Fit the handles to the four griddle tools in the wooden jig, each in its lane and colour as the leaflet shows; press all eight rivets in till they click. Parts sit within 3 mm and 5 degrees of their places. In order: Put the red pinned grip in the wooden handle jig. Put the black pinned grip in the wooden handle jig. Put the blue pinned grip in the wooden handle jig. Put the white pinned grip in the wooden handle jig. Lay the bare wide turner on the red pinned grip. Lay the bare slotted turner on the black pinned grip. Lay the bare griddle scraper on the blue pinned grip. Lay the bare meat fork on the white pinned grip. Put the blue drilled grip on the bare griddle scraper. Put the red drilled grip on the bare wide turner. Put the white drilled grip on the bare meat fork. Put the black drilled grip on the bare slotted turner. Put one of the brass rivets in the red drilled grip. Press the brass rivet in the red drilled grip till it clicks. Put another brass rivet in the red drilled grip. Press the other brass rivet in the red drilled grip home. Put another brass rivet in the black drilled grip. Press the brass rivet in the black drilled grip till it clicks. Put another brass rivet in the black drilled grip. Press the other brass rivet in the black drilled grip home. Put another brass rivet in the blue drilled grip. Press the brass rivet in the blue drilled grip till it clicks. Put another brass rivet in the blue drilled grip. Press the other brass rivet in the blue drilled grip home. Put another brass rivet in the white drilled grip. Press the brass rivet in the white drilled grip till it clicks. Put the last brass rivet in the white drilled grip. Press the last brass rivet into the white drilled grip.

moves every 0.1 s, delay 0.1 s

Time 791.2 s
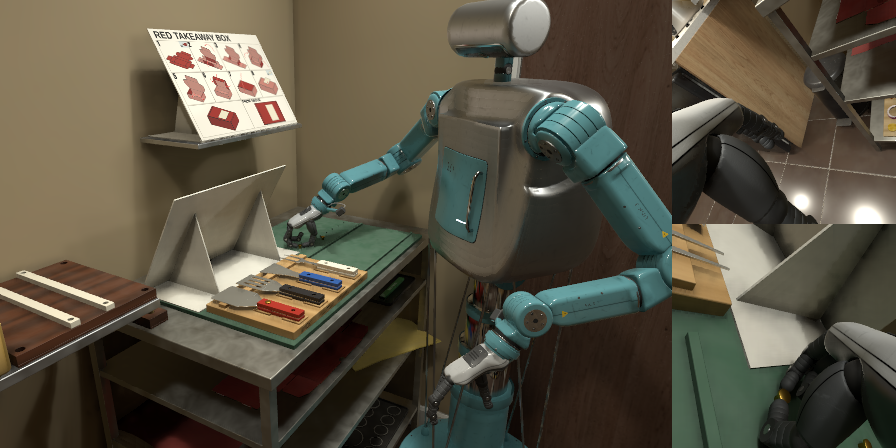C519 R472640601492600499402492482004t517532607i518558608m507543574e557578649 L558656440500600500597500526096t515512623i521394624m504394625e652589451

Rt501504498i501499498m500500497
Rt501505498
Rt501504499i501497499m500500497
Ri500497499m500500497
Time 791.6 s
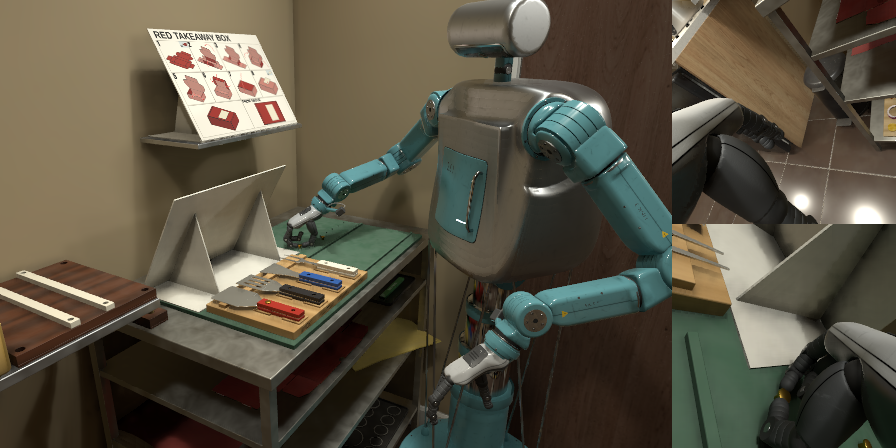C519 R472640601492600499402492482002t518533606i519558607m507543572e557578649 L558656440500600500597500526096t515512623i521394624m504394625e652589451

Rm500500497
Rt500503499i500496499m500500497
Rm500500497
Re507510493
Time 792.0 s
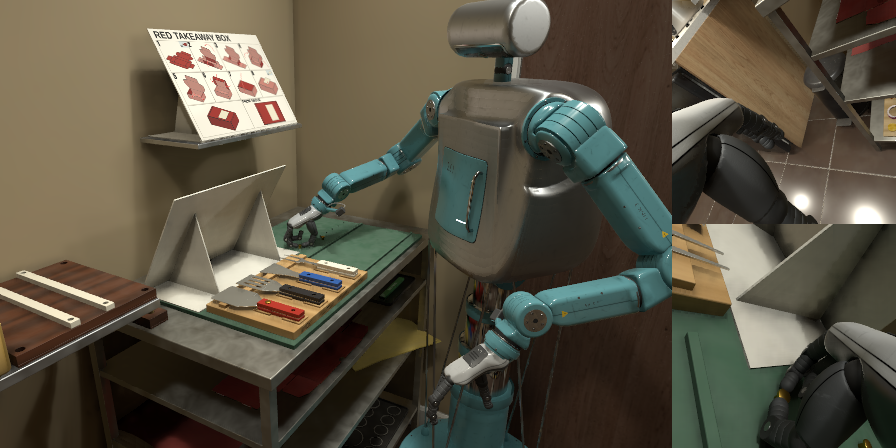C519 R472640601492600499402492482002t518534606i518557608m507543568e557578649 L558656440500600500597500526096t515512623i521394624m504394625e652589451

Rm500500497e514522485
Re517528478
Re517529475
Re515528471
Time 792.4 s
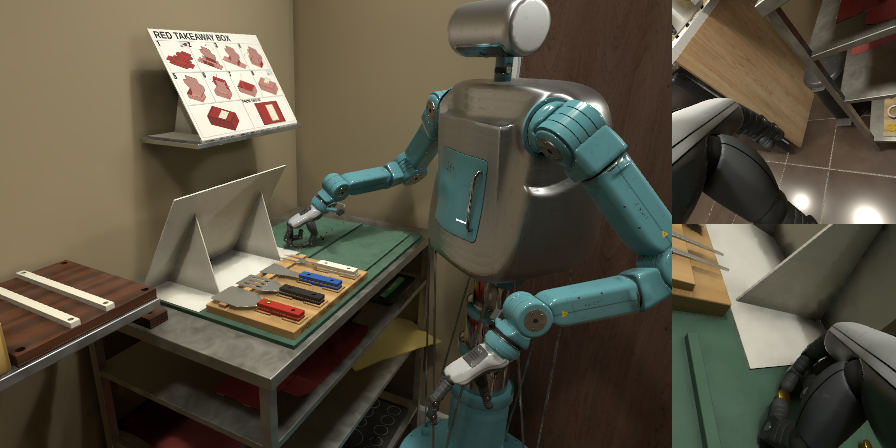C519 R472640601492600499402492482002t518533606i518557608m507543565e562586644 L558656440500600500597500526096t515512623i521394624m504394625e652589451

Re513527468
Re511525465
Re509523462
Re507521459
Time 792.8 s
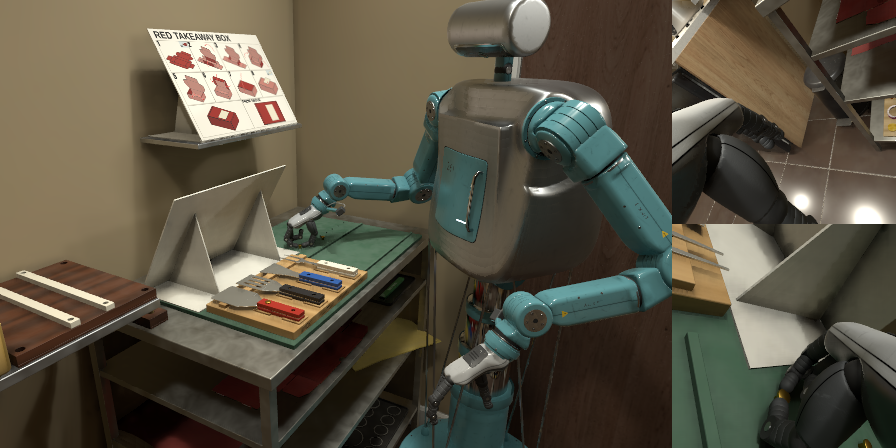C519 R472640601492600498402492482002t518534606i518557608m507543565e568597631 L558656440500600500597500526096t515512623i521394624m504394625e652589451

Re504519457
Re502514461
hold
hold
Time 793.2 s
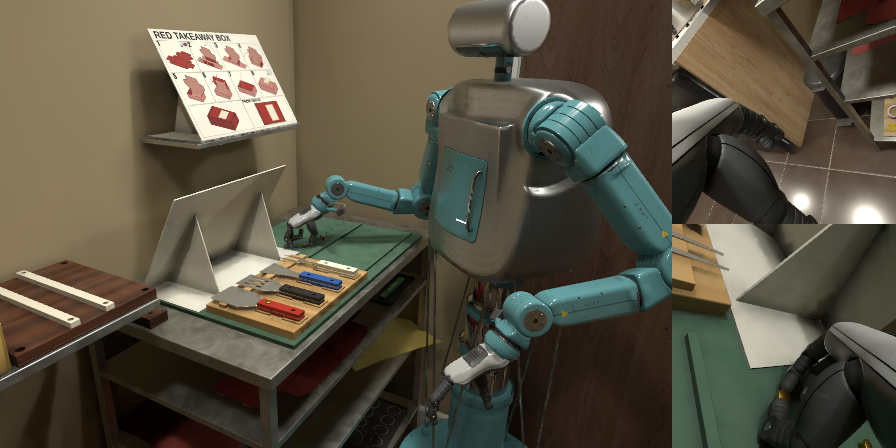C519 R472640601492600498402492482002t518534606i518557608m507543565e570605614 L558656440500600500597500526096t515512623i521394624m504394625e652589451

hold
hold
R501494499
R502487496
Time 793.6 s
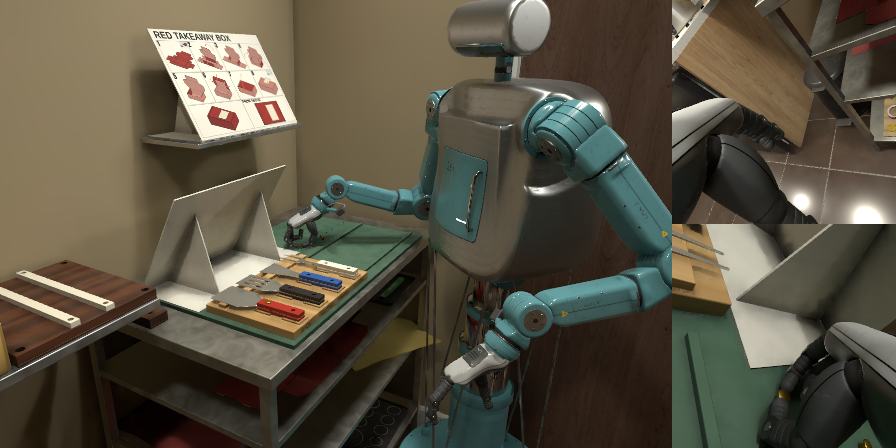C519 R472640601492600499402492482002t518534606i518557608m507543565e570605613 L558656440500600500597500526096t515512623i521394624m504394625e652589451

R503474491
R506464484e494502492
R510463474501500500500
R513469464502501500500e495502491
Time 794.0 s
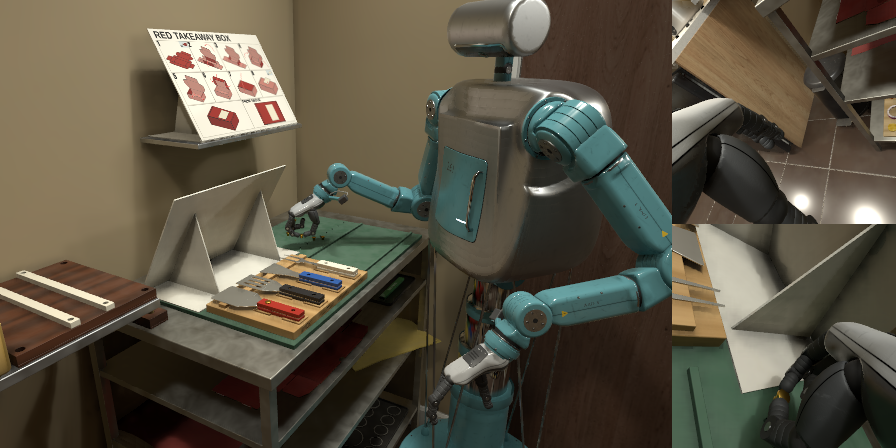C519 R475628596492600499402492482002t518534606i518557608m507543565e569605611 L558656440500600500597500526096t515512623i521394624m504394625e652589451

R511481454504500500500e493500494
R507494448505500500500e489500493
R502500444504500500500e483499490
R499500443503500500500e478499485
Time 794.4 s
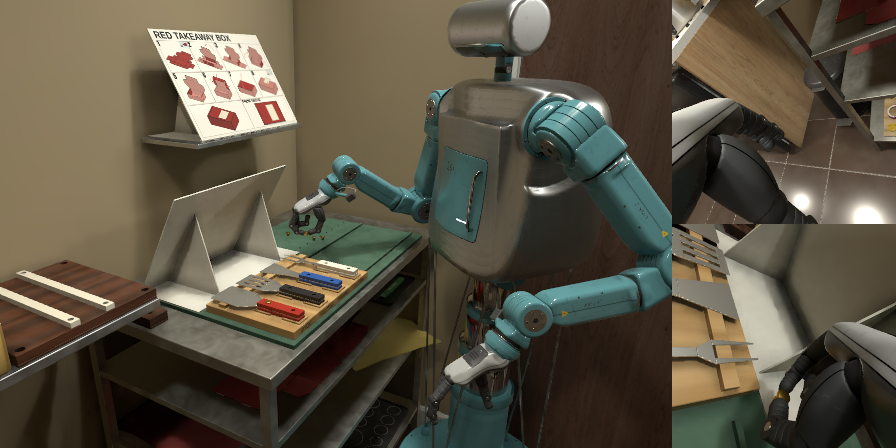C519 R479621579492600504402493482002t518534606i518557608m507543565e566606607 L558656440500600500597500526096t515512623i521394624m504394625e652589451

R498500443503499501500e473497484
R498500443503499501500e468494486
R498500444503500500500e463490484
R497500444503500500500e462487480
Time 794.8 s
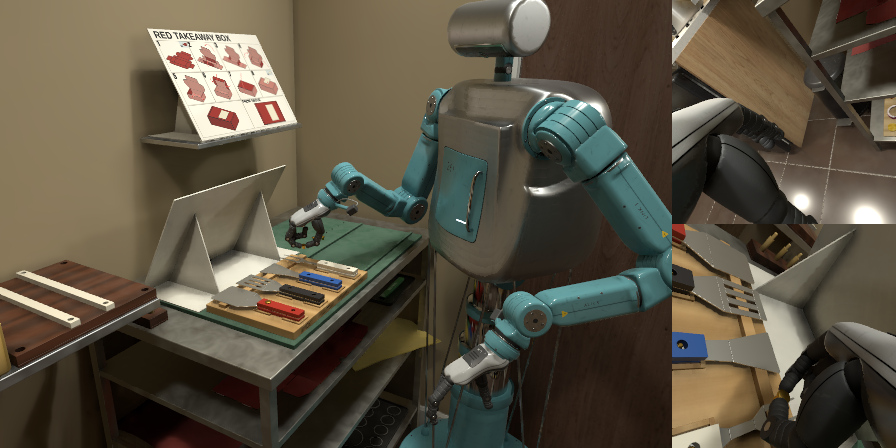C519 R478621552491599510402493482002t518534606i518557608m507543565e555604601 L558656440500600500597500526096t515512623i521394624m504394625e652589451

R498501443503500501500e464485474
R498500444503499501500e473487463
R498500444503499501500e484488454
R499500447503500500500e490487453
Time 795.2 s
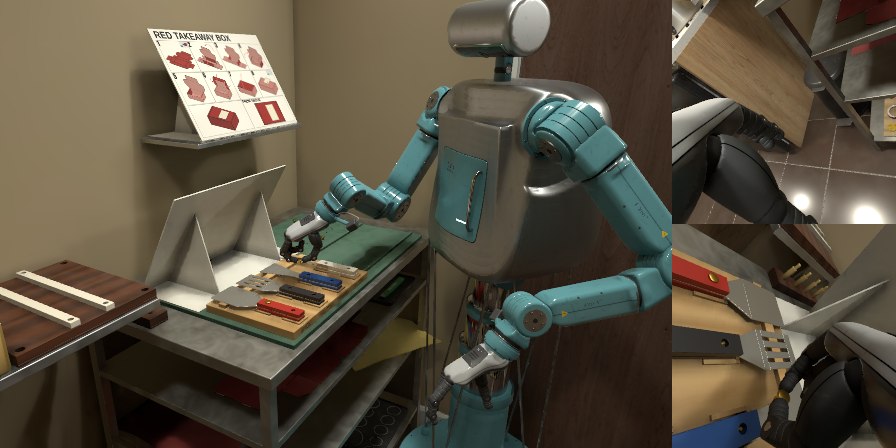C519 R477621528490598516402493481002t518534606i518557608m507543565e540599589 L558656440500600500597500526096t515512623i521394624m504394625e652589451

R499499467
hold
R500500500
hold
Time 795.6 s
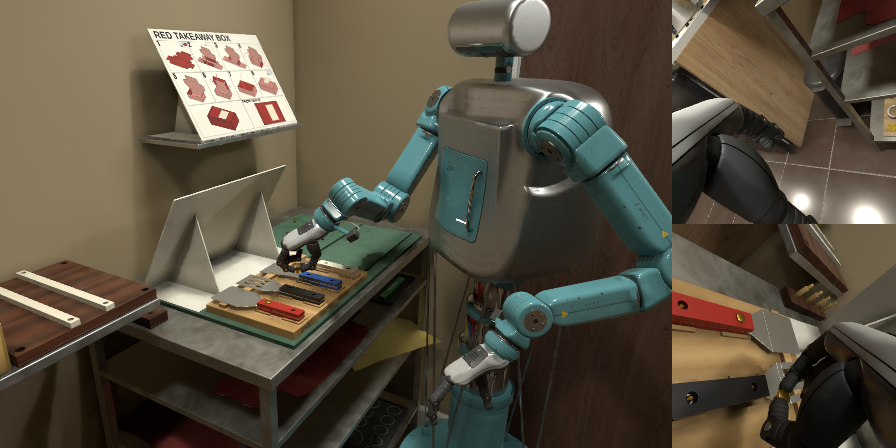C519 R477621516490598518402493481002t518534606i518557608m507543565e537595575 L558656440500600500597500526096t515512623i521394624m504394625e652589451

hold
R500500499e487494509
Re473485517
Re468479518
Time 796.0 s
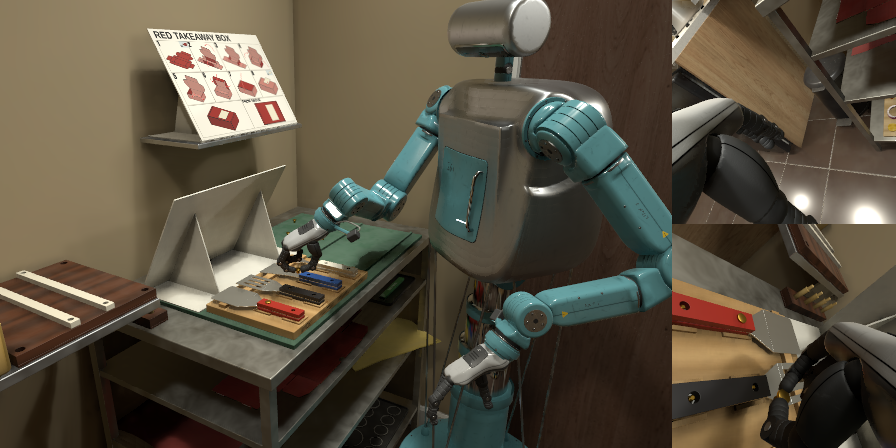C519 R477621516489598518402493481002t518534606i518557608m507543565e535594577 L558656440500600500597500526096t515512623i521394624m504394625e652589451

R500500501500500500500t499503499i501496497m500501500e469477516
R500500500e471474513
Re472472510
Re474469508
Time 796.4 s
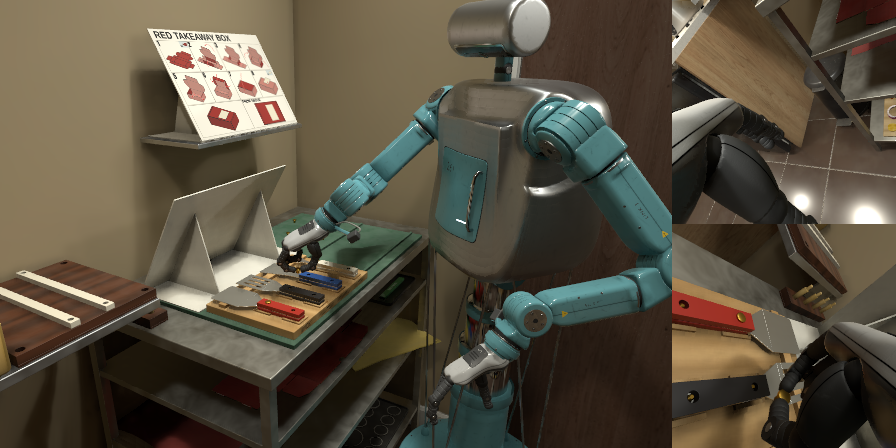C519 R477621516488598518402492481002t517533607i519557607m507544565e522584584 L558656440500600500597500526096t515512623i521394624m504394625e652589451

Re476468505
Re478466502
Re480465500
Re482464497
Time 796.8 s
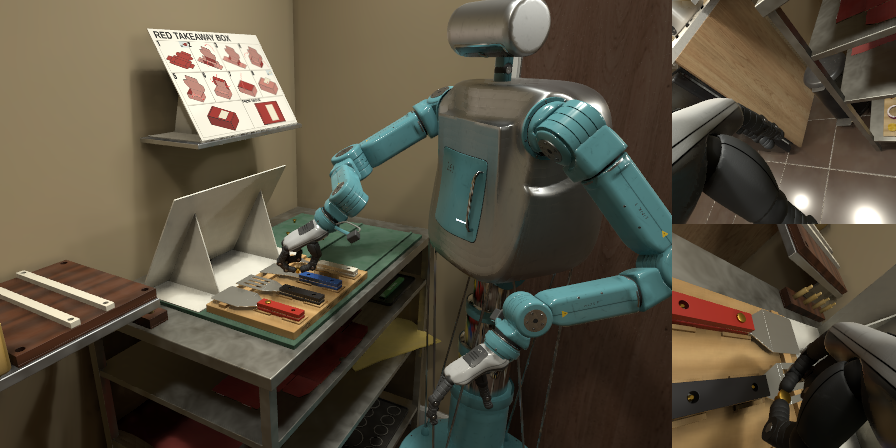C519 R477621516489598518402492481002t517533607i519557607m507544565e512571586 L558656440500600500597500526096t515512623i521394624m504394625e652589451

Re485463494
R500500500e489467493
Re494481496
Rt501502499i500497499
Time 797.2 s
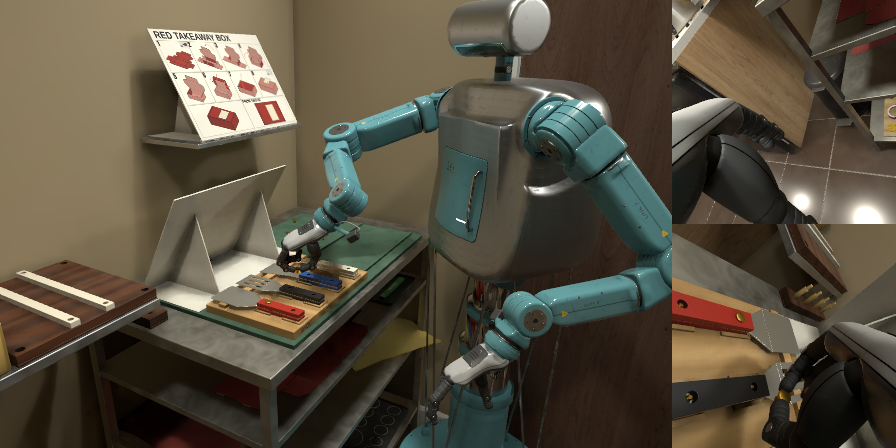C519 R477621516489598518402492481002t517533607i519557607m507544565e505556583 L558656440500600500597500526096t515512623i521394624m504394625e652589451

Rt501501499i500498499m500500501
R500499500m500500502
hold
R500500485501500500500m500500502
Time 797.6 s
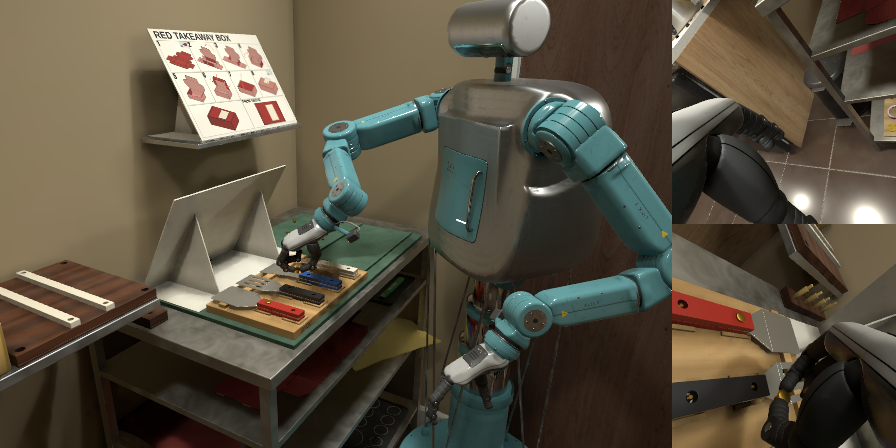C519 R477621516489598518402493481002t517533607i518557608m507544566e505554583 L558656440500600500597500526096t515512623i521394624m504394625e652589451

R499500462503500500500
R498503447504500501500
R498506443503500501500e527514441
R498510453502499501500e531519449
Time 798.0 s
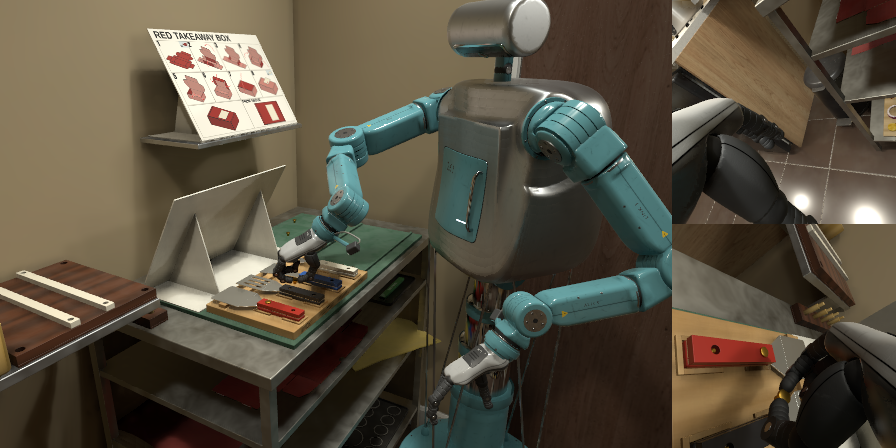C519 R476622500489597522402493481002t517533607i518557608m507544567e509556568 L558656440500600500597500526096t515512623i521394624m504394625e652589451

R499514467t500502499e530520462
R500512481e521515477
R500506492500500501500t500503499m500500499
hold
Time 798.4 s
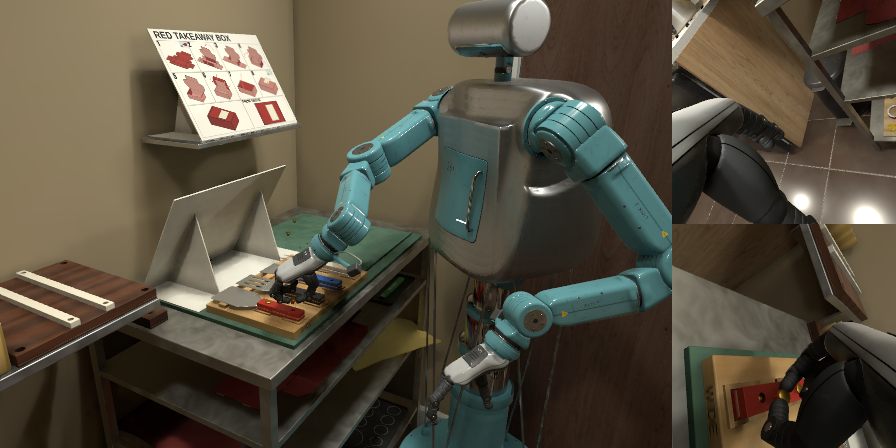C519 R476627488489596524402493481002t517533607i518557608m507544567e521563551 L558656440500600500597500526096t515512623i521394624m504394625e652589451

Rt500502499
Rm500500501
Ri500498499
R500501500
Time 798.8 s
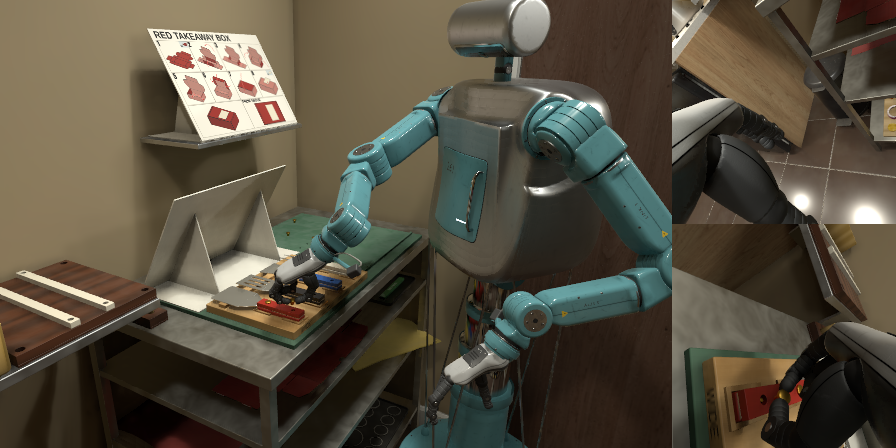C519 R476627487488596524402493481002t517533607i518557608m507544567e521563551 L558656440500600500597500526096t515512623i521394624m504394625e652589451

R501503499500500499500
R501505498500500498500
R501506498500500497500
R501505498500500497500
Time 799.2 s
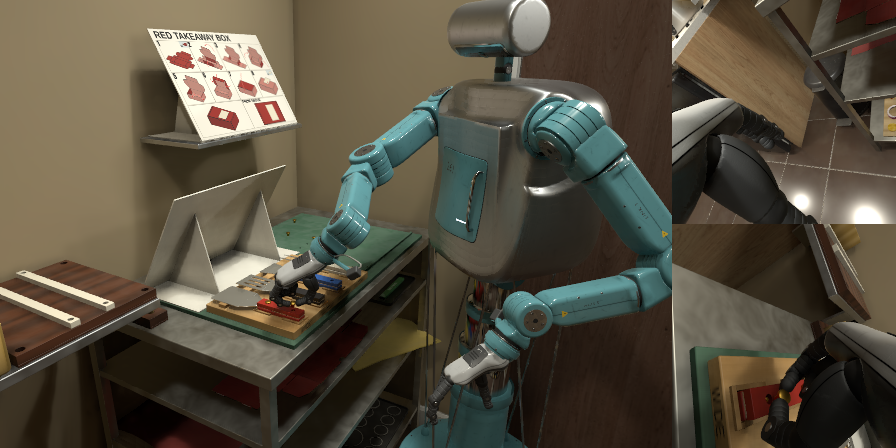C519 R476628487490597524402495481002t517533607i518558608m507544567e522564550 L558656440500600500597500526096t515512623i521394624m504394625e652589451

hold
R500501499
hold
R500500500
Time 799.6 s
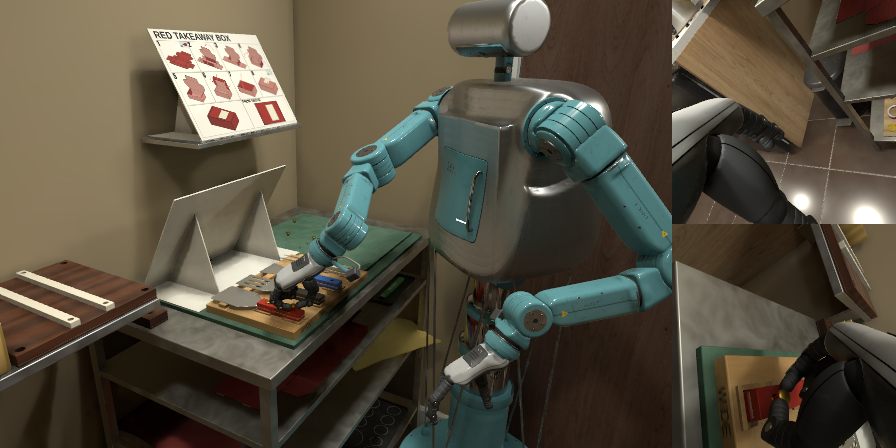C519 R476629487492597524402497481002t517533607i518558608m507544567e523564548 L558656440500600500597500526096t515512623i521394624m504394625e652589451

hold
R500501501500501500500
hold
R500501499
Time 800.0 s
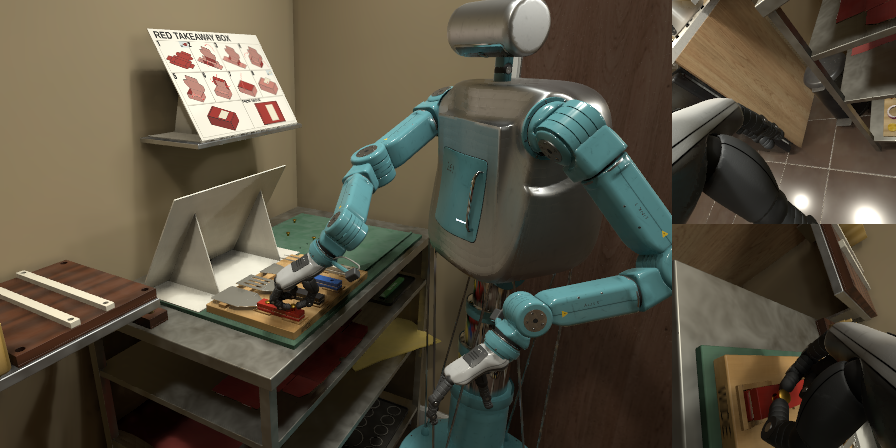C519 R476630487492597524402497481002t517533607i518558608m507544567e523564548 L558656440500600500597500526096t515512623i521394624m504394625e652589451

R500501499
R500501499
hold
R500500500496500499500
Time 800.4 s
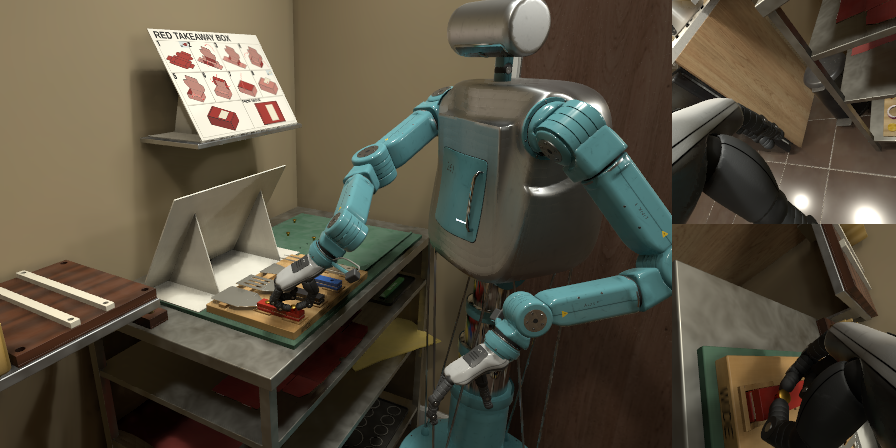C519 R476630486492597524402497482002t517533607i518558608m507544567e524564548 L558656440500600500597500526096t515512623i521394624m504394625e652589451

R500500500491500498500
R499501502487500498500
R500501503486500498500
R500501502488500498500
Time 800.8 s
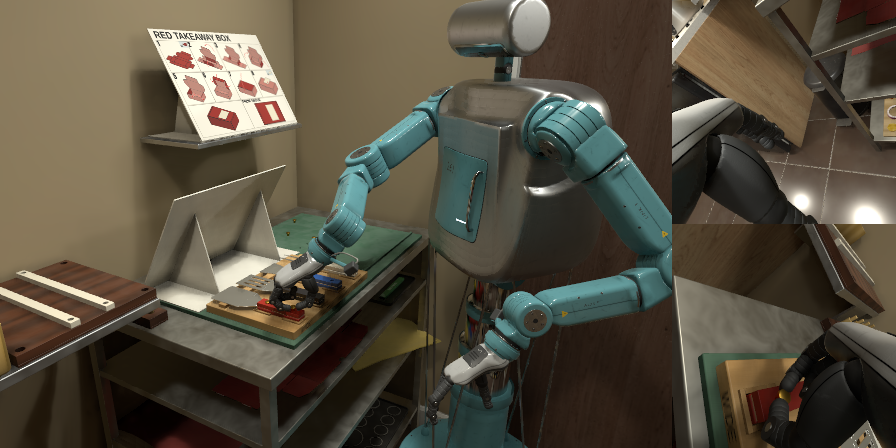C519 R476630486494599513402497482002t517533607i518558608m507544567e520566554 L558656440500600500597500526096t515512623i521394624m504394625e652589451

R499501501491500498500
R500501501495500499500
R500501501
hold
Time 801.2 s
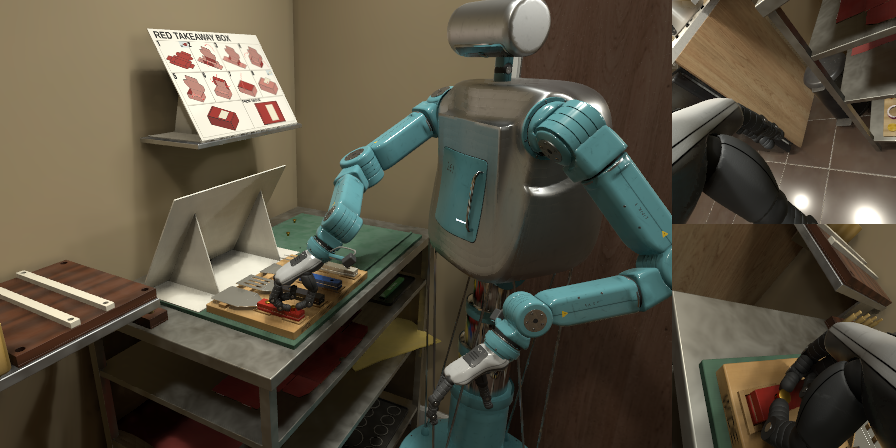C519 R476631486497600499402497482002t517533607i518558608m507544567e517568562 L558656440500600500597500526096t515512623i521394624m504394625e652589451

hold
Ri500498500
Rt500501500i500499500
Rt500499500i500501500
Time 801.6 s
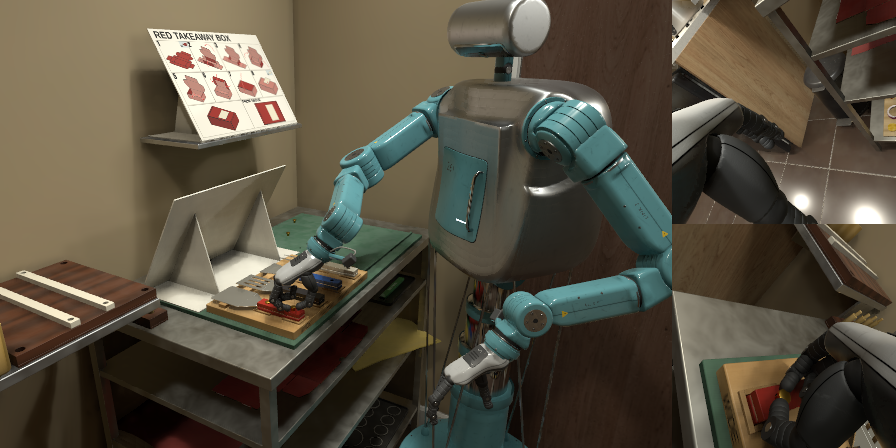C519 R476631486497600499402497482002t517534607i518558608m507544567e517568562 L558656440500600500597500526096t515512623i521394624m504394625e652589451

Rt500498500
Rt500497500i500502499
Rt500497500i500503499
Rt500495502i499506500m500500501
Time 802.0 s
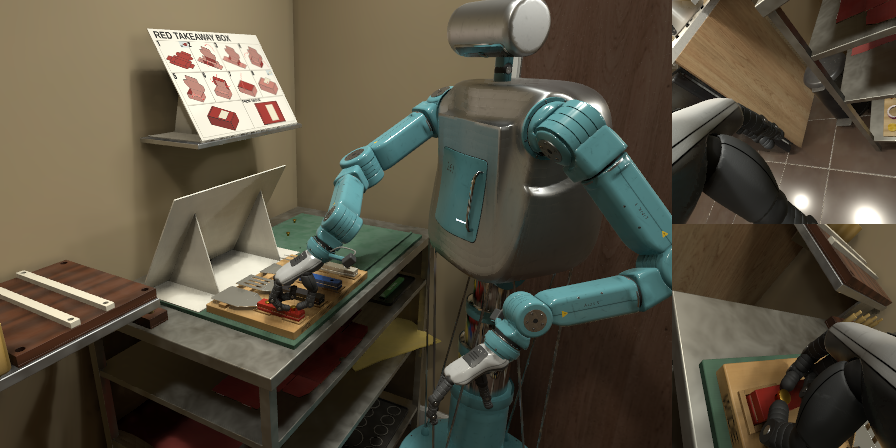C519 R476631486497600499402497482005t517532606i518559608m507544568e517568562 L558656440500600500597500526096t515512623i521394624m504394625e652589451

Rt500495501m500499504
Rt500496500m500499505
Rm500500505
Rt500498500
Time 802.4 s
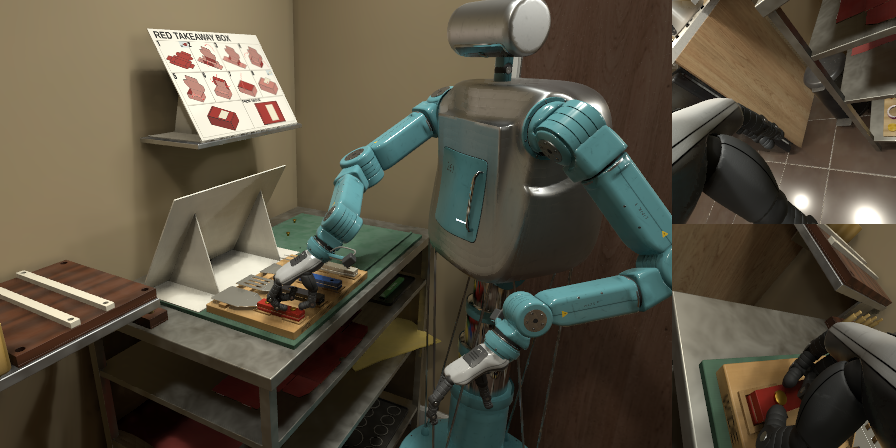C519 R476631486497600499402497482012t517527607i517565608m507543572e517568562 L558656440500600500597500526096t515512623i521394624m504394625e652589451

hold
hold
R500493500500500498500
R500487500501500497500t500502500i500497500
